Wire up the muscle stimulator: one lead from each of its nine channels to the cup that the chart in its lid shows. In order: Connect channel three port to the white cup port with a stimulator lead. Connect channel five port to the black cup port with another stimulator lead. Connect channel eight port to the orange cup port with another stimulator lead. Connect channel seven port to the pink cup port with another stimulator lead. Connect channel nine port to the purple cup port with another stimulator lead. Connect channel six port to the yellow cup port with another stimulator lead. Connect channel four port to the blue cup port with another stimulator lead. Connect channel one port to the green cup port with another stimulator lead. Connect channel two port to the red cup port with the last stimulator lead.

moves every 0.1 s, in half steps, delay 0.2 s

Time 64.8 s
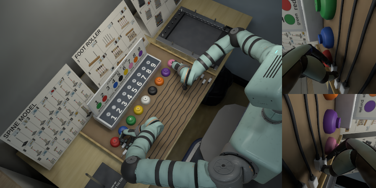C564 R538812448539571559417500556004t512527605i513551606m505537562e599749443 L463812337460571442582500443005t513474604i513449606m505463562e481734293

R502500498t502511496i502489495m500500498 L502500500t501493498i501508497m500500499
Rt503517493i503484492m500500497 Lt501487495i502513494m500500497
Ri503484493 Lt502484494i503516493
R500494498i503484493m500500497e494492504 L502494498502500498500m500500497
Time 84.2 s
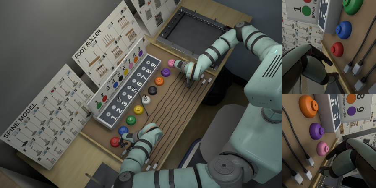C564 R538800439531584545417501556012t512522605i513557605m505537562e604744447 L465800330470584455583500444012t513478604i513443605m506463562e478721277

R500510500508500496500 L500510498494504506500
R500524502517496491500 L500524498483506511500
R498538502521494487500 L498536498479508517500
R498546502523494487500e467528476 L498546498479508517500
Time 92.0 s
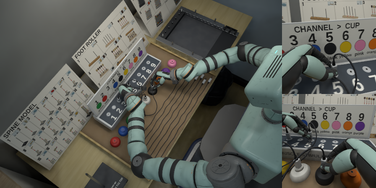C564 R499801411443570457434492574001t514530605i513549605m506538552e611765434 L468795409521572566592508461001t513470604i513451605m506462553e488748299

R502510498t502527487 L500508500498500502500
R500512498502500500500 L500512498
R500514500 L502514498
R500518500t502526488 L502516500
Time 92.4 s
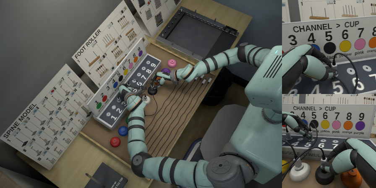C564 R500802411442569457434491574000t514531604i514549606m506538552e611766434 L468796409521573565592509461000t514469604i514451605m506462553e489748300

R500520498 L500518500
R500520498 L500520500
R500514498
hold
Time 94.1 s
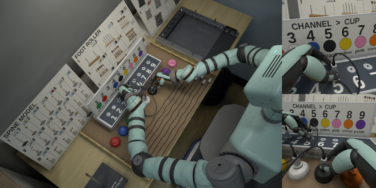C564 R499803411443570457434491574004t515528605i513552606m506538552e611767433 L468798409520574565592509461008t513476604i513445605m505463560e489749300

R519480511506500494500t499495500i500503499m500499507 L495476474492500504500t500499500e481470485
R521470511513498487500t499498500e498462532 L496464468486502507500
R522458509519498481500i500499500m500500505e486452537 L502446470477502511500
R520446503523496477500t499500500m500499503 L508436470471502513500
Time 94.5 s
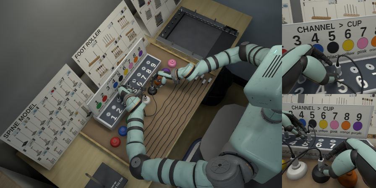C564 R502801413444572459434490574012t514522604i513558605m506537557e613765435 L467795406520576562592509461012t513478604i513443605m505463562e487746297

R518440499525496475500m500500502 L514438461469504514500
R518436499525496475500 L519448451469504514500
R522438501525496475500 L519468439467502514500
R530446508525498473500 L520486429467502514500
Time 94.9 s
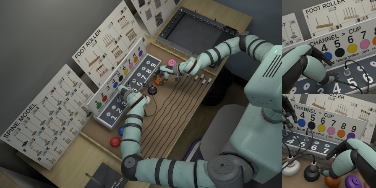C564 R507791415457586471430489571012t513522604i513557605m506536562e609755442 L468783398512588547590510457012t513478604i513443605m505463562e481732294

R541462516525498473500 L522496427467502512500e491464478
R549478525525496475500 L522500427467502512500e493468482
R550494531525496475500 L520504425467504514500e495474482
R550506535525498473500 L518508425467504514500
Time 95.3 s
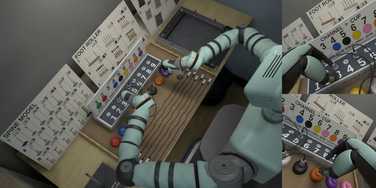C564 R514781417475596488427489568012t513522604i513557605m506536562e606746447 L472780382503597525588509454012t513478604i513443605m505463562e478723289

R550512535525498473500e507476512 L516510427467502514500
R550518533525496473500e510480509 L514514427469502514500
R548524531525496473500e508492504 L510520426469502514500
R545528528525498475500e506500500 L506526428467502514500
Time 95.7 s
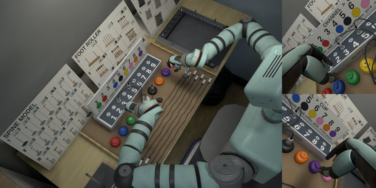C564 R526782425493600506424491564012t513522604i513557605m506536562e608740450 L475782365492600501586508450012t513478604i513443605m505463562e477719284

R543534528525498475500 L500534432467502514500
R541538526525498475500 L495536436467502514500
R541542524525498475500 L493542436467502514500
R539542524525496475500 L493542438469502514500
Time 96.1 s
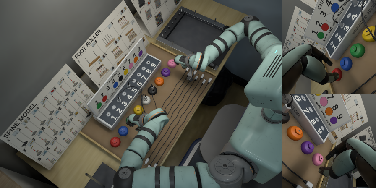C564 R536789433512596526420494560012t513522604i513557605m506536562e611739451 L476788349480596479584506447012t513478604i513443605m505463562e477719281

R531540518525496475500 L493542448469502514500
R521538511525498477500 L496542458471500515500
R510530505521498481500 L499534476475500513500e504526532
R502518500515498485500 L500524494480502509500
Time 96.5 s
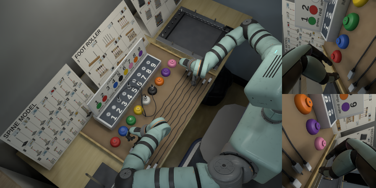C564 R545798439528585544418498557012t513522604i513557605m506536562e611743449 L473797335470585457583502444012t513478604i513443605m505463562e478724281

R500508498509500490500e482508493 L502510500488502505500
R502500498
hold
hold
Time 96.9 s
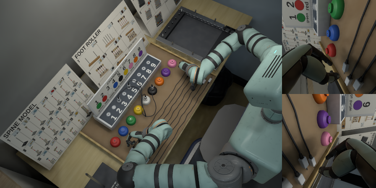C564 R546803440537575554418501557012t513522604i513557605m506536562e607748446 L473803332463576446582499443012t513478604i513443605m505463562e479729286

R502508502504498500500 L498510498498494502500
R502522504506498496500 L494522498494490506500
R502530504506498496500 L494530500494490506500
R502530504508498496500 L496532500494492506500
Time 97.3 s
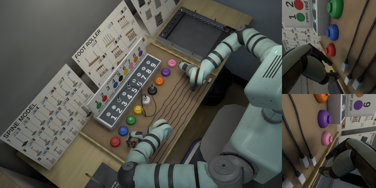C564 R546804440537575555417500556012t513522604i513557605m506536562e607748446 L473804332464575444584499445012t513478604i513443605m505463562e479730287

R500522502 L500524498496496504500
R502514498 L502512498
L502504498
hold
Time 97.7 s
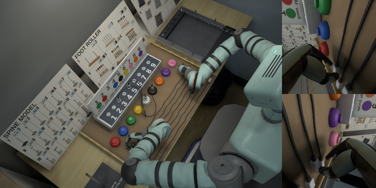C564 R546811442539571559417500555012t513522604i513557605m506536562e605751444 L471811332465571439587500450012t513478604i513443605m505463562e481736292

hold
hold
Rt501503500i500497500 Lt500496500i500504500
R502498498t501504500i500496500 L502498498
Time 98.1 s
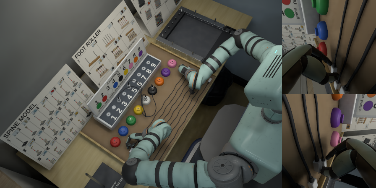C564 R546811441539571559417500555011t512523604i513557605m506536562e605752444 L471812332465571439587500450012t513478604i513443605m505463562e481736292

Lt500496500i500504500
R504500496t501504500i500496500 L504498498t500496500i500505500
Ri500496500 L504498498t500496500i500505500
Rt501503500i500496500 Lt500496500i500505500
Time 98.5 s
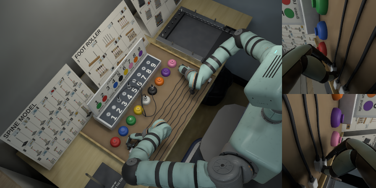C564 R547812441539571559417500555007t512526604i513553605m506536562e605752444 L472812331465571439587500450006t513474604i513447605m505463562e481736292

Rt501503500i500496500 L502498498t500496500
R502496498t501504500i500499500 L502494498502500500500t501495498i501506498
R500490498494502506500t502504499i501495498 L500484500508498496500t501489496i502512495m500500498
R500482500485504513500t503510497i502489496m500500498 L502470504517498491500t502485494i503516493m500500497
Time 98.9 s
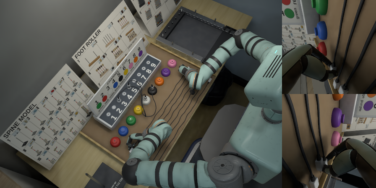C564 R547812441539571559417500555003t511528604i513550606m506536562e605752443 L472812331465571439587500450002t513471605i513450606m505463562e482736292

R498472500481504521500t502507497i502491497m500500497e519466521 L509454522525498487500t501489496i502510496
R496464498477506525500t501507498i501493498 L516442547531498486500t501491497i501508497m500500497
R490458495475508525500m500500497 L524444569533498484500t501493498i501506498
R480456493475508525500m500500497 L532450584533498484500i501507498m500500497e497480528
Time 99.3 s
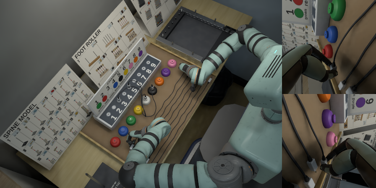C564 R546808441531581549418496558001t513529604i514549605m506537560e608748446 L473805336471582450587501451001t513471604i514451605m505463559e480731288

R470458490473506525500 L533452590533498484500t501492497i502509497e500486536
R465458486473506527500 L533454590533498484500t501490497i502511496m500500497e502490534
R463458484475506527500m500500497 L533454590533498484500t501488496i502512495
R463460484475506525500 L535456590533498484500t501487496i502513495m500500498
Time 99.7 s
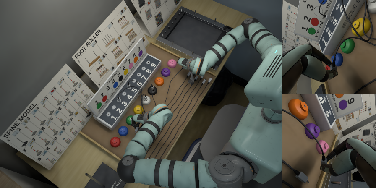C564 R540799438516594529423494563002t512529604i513549605m506537557e612742450 L480794355483594472588502453001t513471604i514451605m505463556e479726292

R463460482475508525500 L531458590533498484500t501485495i502514494m500500498
R461462480475508527500i501493498m500501499 L525462591533498484500m500499498
R459466480475506527500t500509497i501491497m500501499e496494502 L519468597535498486500
R459470480475506527500t501511496i502489496 L511476601535498486500t502485495
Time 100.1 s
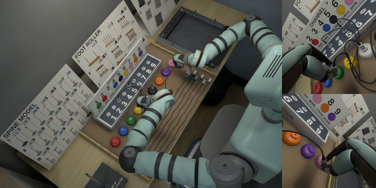C564 R531791434498600510428492569002t512529604i513549605m506537554e613739451 L488786377496600495590502455001t512471604i514452605m505463554e480726300

R457474478475506527500t501512496i502488496 L503482600535498484500
R457478476475506525500t502513496i503486495m500500499 L499488600535498484500e522518541
R457484476475506525500t502515495i503485494 L497490602535498486500
R459490476473508527500 L495490602535498486500
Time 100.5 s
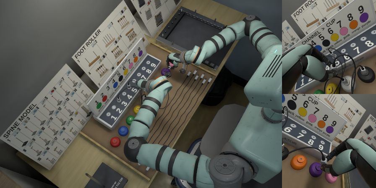C564 R520785429479597491433493574001t512529604i513549605m506538553e612739451 L490781401508598520591501458001t512470604i514451605m505462553e484729309

R467504482475508527500 L495492602535498484500
R475516489475506527500 L493496600535498486500
R484524497475506527500 L492510582535498486500
R494528502475506527500 L491524560535498486500
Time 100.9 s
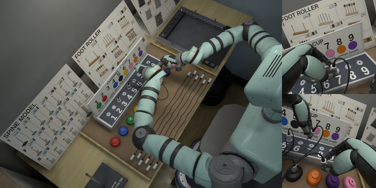C564 R511785425460588473438496579000t510530604i516548605m506538553e611744448 L489779425520588543591500459001t512470604i514451605m505462553e491733321

R500524502479506523500t506514495 L490530530531498488500
R502516500485506517500e521522489 L492528506524498491500
R500508498491502510500t506513496i499487495e508510494 L494516496514498497500
Rt505508498i498492497e502504498 Lt503485494
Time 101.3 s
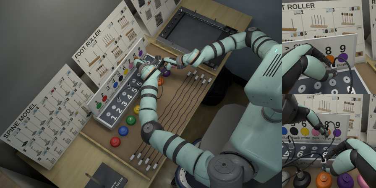C564 R509790425444573461442500582000t510530604i516548605m506538553e617752445 L488784437528573562592499460001t512470604i514451605m505462553e498740327

Rt505506499i499494498 Lt503490497i501509497
Ri501494498 Lt503494498i501505498
R502496496t502507498m500500501 Lt502494498
Rt500507497 Li501506498
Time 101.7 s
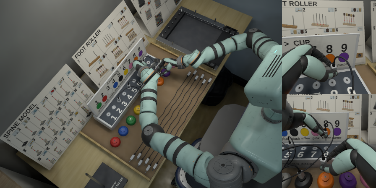C564 R509791425442571459443500582002t514528605i513549605m506538553e619754444 L487785437528571565592500461001t513471604i513451605m505462553e499743326

hold
R500502498502502502500 L500502498
R500518498504502504500 L500518498500500498500e508500508
R502530498504500506500 L500528498
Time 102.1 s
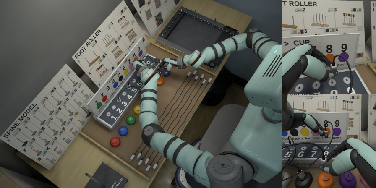C564 R509791425442571460443500582002t514529604i513549605m506538553e619754444 L487786437528571565592500461002t514471604i513450605m505462553e499743326

R502528498506500506500 L500526496
R502520496506500504500 L502518496
L500506496
hold
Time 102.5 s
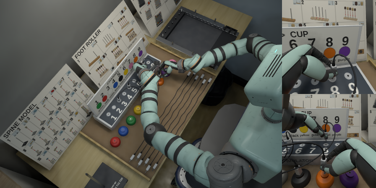C564 R509798425439569462443495582002t514529604i513549605m506538553e621759440 L487792437529570565592499461002t514471604i513450605m505462553e501744327

R500496498
Rt500506499
L502496498t500494498m500500501
hold
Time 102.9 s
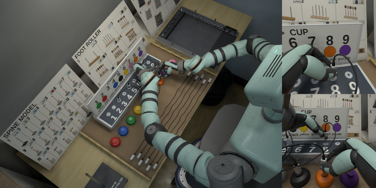C564 R509798425438569463443494582002t514529604i513549605m506538553e621760440 L487792437529570565592499461002t514471604i513450605m505462553e501745327

R500496496
hold
hold
R500500498502500502500t500507498 L500498494500500504500
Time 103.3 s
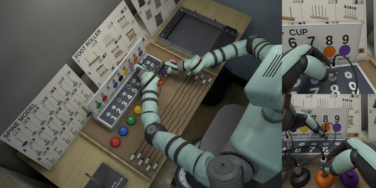C564 R509798425438569463443494582002t513528604i514549605m506538553e621760440 L487792438528570565592499461002t513471604i513450605m505462554e501745327

R500504498 L502500494502500508500
R502508498500500502500 L502506494
R502510498 L500510496
R500510498 L500508498
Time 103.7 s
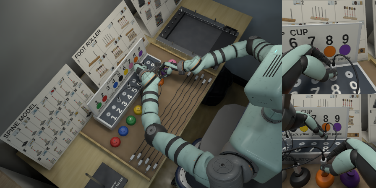C564 R509799425438569463443493582002t512528604i514549605m506538553e621761439 L487793437526571565592502461002t513471604i513450605m505462554e502746327

R500506498 L502506498
R500504496t500508497i501492497 L502504496
Rt499510497i501490497 Lt500494498i501508498
Rt500511496i502489496m500500499 Lt500492498i501509497
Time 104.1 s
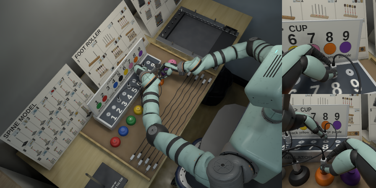C564 R509801425437569463443493582002t513529604i514549605m506538553e621762438 L487795437526571565592503461002t514471604i513450605m505462554e503747327

Rt500513496i502487495 Lt500491497i502511496m500500499
Rt501517494i503483493 Lt500486495i502514494
R500502498502500502500t501524489i504477488 L500502500496500500500t502479491i504521491
R502506498t502525489i505476488 L500504500492500500500t502476489i504523489
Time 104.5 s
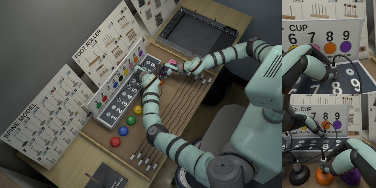C564 R509801425437569463443493582001t513529604i513548605m506538553e621762438 L487795437526571566592503461001t513471604i514451605m505462553e503747327

R502510498i505475487 L502508500t502476489
R500512498 L500512498i505523488
R500514498500500500500 L500512498i504524488
R498518498 L500516498
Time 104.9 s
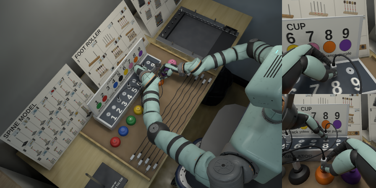C564 R509802425436568463443491582000t513530604i514548605m506538553e622763437 L487797437526573563592501460000t513470604i514451605m505462553e504746329

R498520498 L500518498
R500520500 L500518498
R498518498 L500516500
L500512498
